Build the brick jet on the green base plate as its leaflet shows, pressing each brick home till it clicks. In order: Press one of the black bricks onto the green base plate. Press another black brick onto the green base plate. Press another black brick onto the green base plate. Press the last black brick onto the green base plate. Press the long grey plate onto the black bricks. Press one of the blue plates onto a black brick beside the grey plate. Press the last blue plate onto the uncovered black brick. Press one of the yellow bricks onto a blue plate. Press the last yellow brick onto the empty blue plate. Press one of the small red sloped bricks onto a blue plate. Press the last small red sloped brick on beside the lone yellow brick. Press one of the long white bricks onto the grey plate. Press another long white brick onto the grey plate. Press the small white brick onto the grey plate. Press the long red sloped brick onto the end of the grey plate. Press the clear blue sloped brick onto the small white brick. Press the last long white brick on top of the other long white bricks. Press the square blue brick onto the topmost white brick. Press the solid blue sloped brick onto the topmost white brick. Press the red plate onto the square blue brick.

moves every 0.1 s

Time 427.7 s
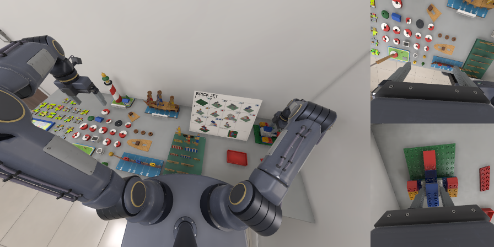C556 R650680358499600500479500402039e605581308 L395604350500600500600500493110e422536277

R500486498500501500500
R498478493500505500500
R496476486500510500540
R495483480500515500540
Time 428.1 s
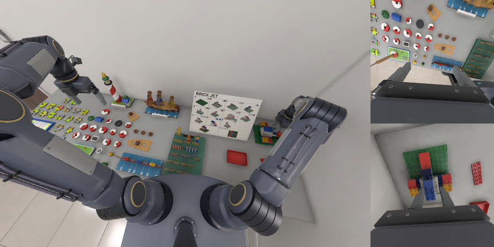C556 R649672354500600501470500405039e603575306 L395604350500600500600500493110e422536277

R494493477500518500540
R493500475500520500540
R493503475500520500540
R493505475500519500540
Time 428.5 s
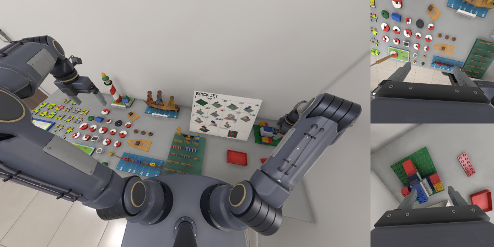C556 R647672345500600501445500417088e601567302 L395604350500600500600500493110e422536277

R494506475500519500529
R494507475500520500500
R494508475500520501500
R493510475500519501500
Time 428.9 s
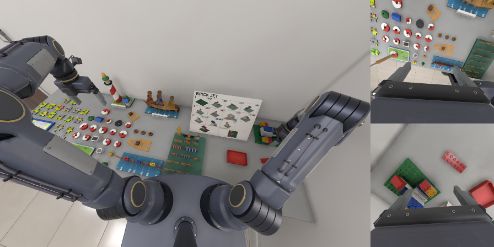C556 R644676335499600501423500436110e599563300 L395604350500600500600500493110e422536277

R494511475500519500500
R493511476500519500500
R494510476500519500500
R494511476500519500500
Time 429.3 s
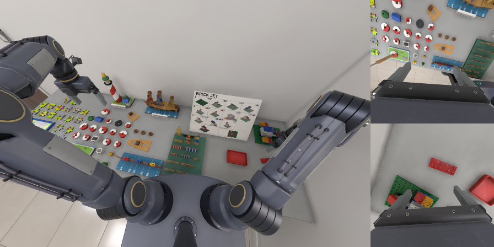C556 R641680325500600501408500460110e599561298 L395604350500600500600500493110e422536277

R493511475500520500500
R493511475500519500500
R494511476500518500500
R495516478500517500500
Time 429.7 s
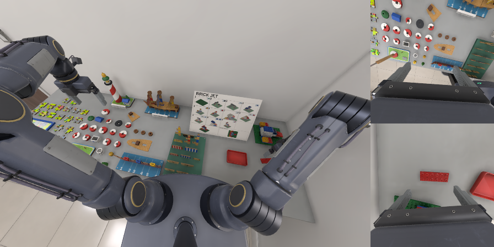C556 R638685315500600501401500486110e599561298 L395604350500600500600500493110e422536277

R495521481500515500500
R497521488500509500500
R499516495500504500500
R500508499
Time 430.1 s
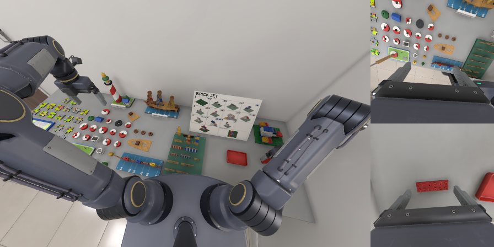C556 R637693311500600501400500498110e602565299 L395604350500600500600500493110e422536277

R499503499
hold
hold
R500502500
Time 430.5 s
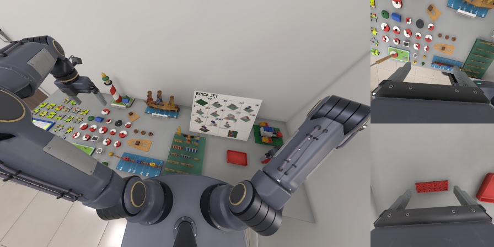C556 R637694311500600501400500498110e603566299 L395604350500600500600500493110e422536277

R500506500
R500511499
R500514499499499500500
R499511500
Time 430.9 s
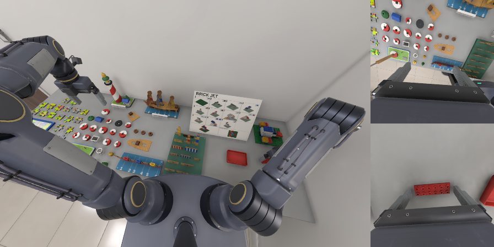C556 R637699311500600500400500497110e604569300 L395604350500600500600500493110e422536277

R499507500500500500460
R500503499500500500460
R500501498500500500460
R500500498500500500460
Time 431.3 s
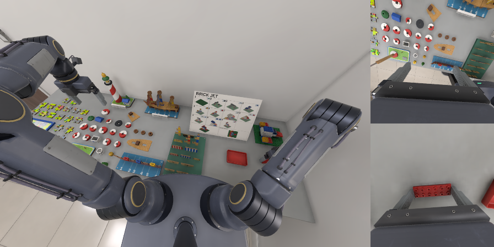C556 R637700311500600500400500497095e605571301 L395604350500600500600500493110e422536277

R500500499500500500490
R500500499500500500490
R500500499500500500490
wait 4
R500493500
R500487501500499500500e497490494
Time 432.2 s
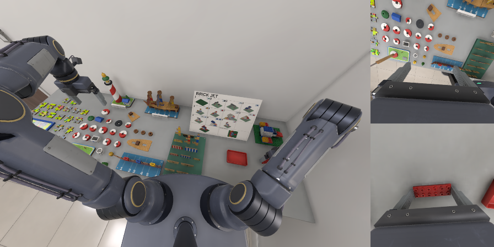C556 R637700311500600500400500497095e605570301 L395604350500600500600500493110e422536277

R501481509501493500500e494487495
R501479516500486500500e491488499
R502478522500483500500
R502480523500482500500
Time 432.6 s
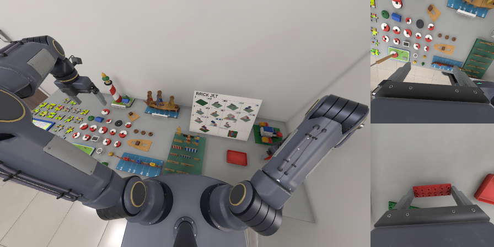C556 R638692317500600500402500481095e602565300 L395604350500600500600500493110e422536277

R502479524500481500500
R502479524500480500500
R502480523500481500500
R502480524500481500500
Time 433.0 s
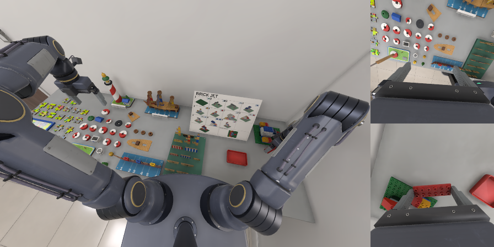C556 R639683327500600500411500455095e599563300 L395604350500600500600500493110e422536277

R502481524500481500500
R502482523500481500500
R502484523501481500500
R502485524501481500500
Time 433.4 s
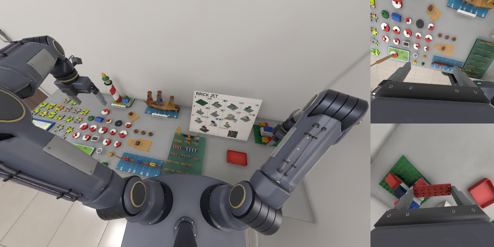C556 R640676337500600500427500432095e598562300 L395604350500600500600500493110e422536277

R503486524500480500500
R502488523500481500500
R502489524500481499500
R502489524501481499500
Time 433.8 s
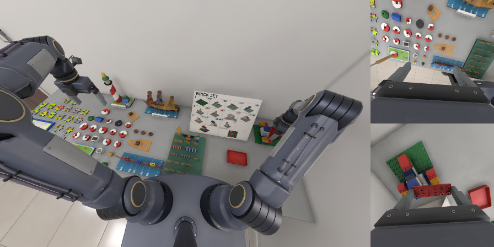C556 R641671348500600500449500414095e598564302 L395604350500600500600500493110e422536277

R502490523500481500500
R502493523500481500500
R502503520500484500500
R502513515500488500500
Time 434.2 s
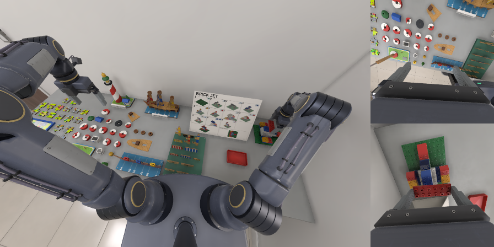C556 R643669357500600500473500404095e599570306 L395604350500600500600500493110e422536277

R501516508500493500500
R500514503501497500500
R500508499
hold
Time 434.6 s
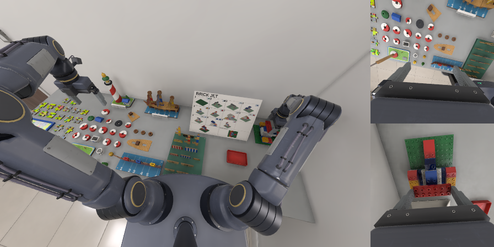C556 R643675360500600500480500402095e600574308 L395604350500600500600500493110e422536277

hold
hold
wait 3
R499502500
R498505500499500500500
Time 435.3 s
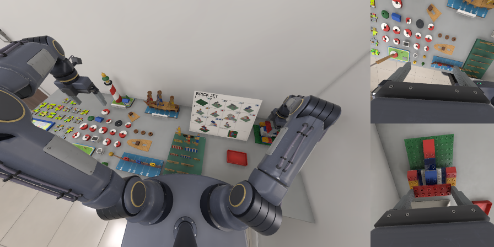C556 R643676360500600500480500402095e601575308 L395604350500600500600500493110e422536277

R499505500
R500503500
R500503499
R499504499
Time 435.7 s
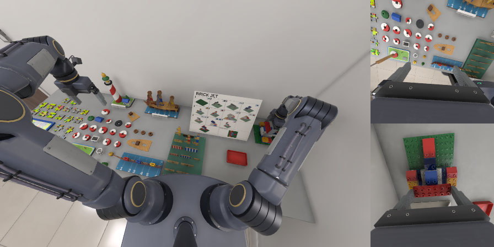C556 R643677360500600500480500402095e601576309 L395604350500600500600500493110e422536277

R499506498
R498510498
R498512497
R498511497
R498512497
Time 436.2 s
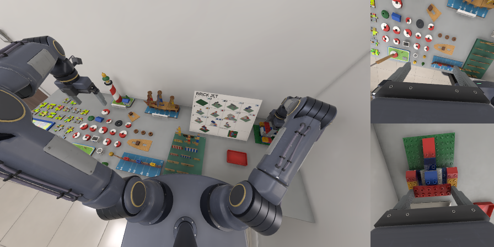C556 R643678360501600500480500402095e601577310 L395605351500600500600500493110e422536278

hold
hold
R499506498
R499501499500500501510
R499499499500500501509
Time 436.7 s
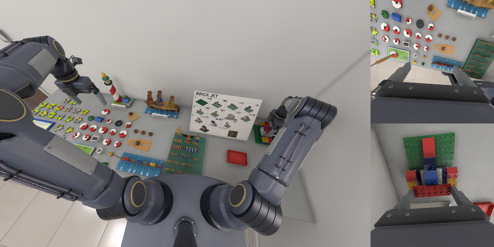C556 R643678360500600500479500402095e601577309 L395604351500600500600500493110e422536278

hold
hold
hold
hold
R500498499
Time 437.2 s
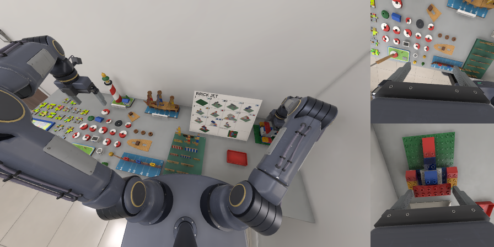C556 R643678360500600500479500402104e601576309 L395604350500600500600500493110e422536277

R500492499
R500484498
R500471494
R501463487
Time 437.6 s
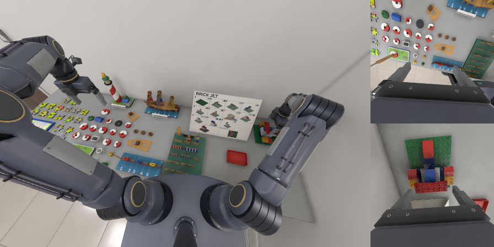C556 R643670358500600500479500402104e600573307 L395604350500600500600500493110e422536277

R502468471
R502483456
R502495449
R503501450
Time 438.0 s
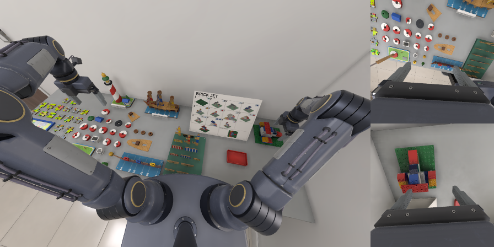C556 R643663341500600500480500402104e599560297 L395604350500600500600500493110e422536277

R502503463
R501502476
R500500488
hold
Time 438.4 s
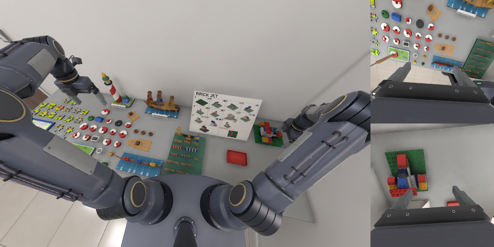C556 R644664332500600500480500402104e600556291 L395604350500600500600500493110e422536277

hold
hold
hold
hold
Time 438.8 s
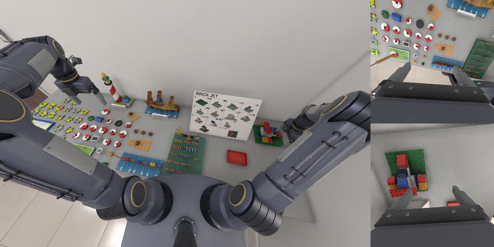C556 R644664332500600500480500402104e600556291 L395604350500600500600500493110e422536277

hold
hold
hold
hold
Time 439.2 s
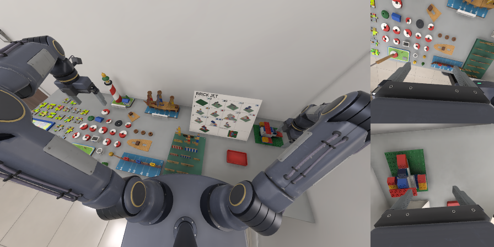C556 R644664332500600500480500402104e600556291 L395604350500600500600500493110e422536277

done
